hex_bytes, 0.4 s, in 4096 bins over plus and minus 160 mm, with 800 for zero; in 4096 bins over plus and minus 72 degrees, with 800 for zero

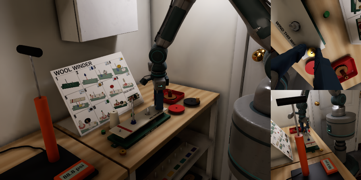R 81 455 957, -1 99 12, -6 -12 99, 30. Base. Camera 517, -2 37 93, 100 6 0

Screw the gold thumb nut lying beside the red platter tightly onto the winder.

81B8128018008177539E5800800800
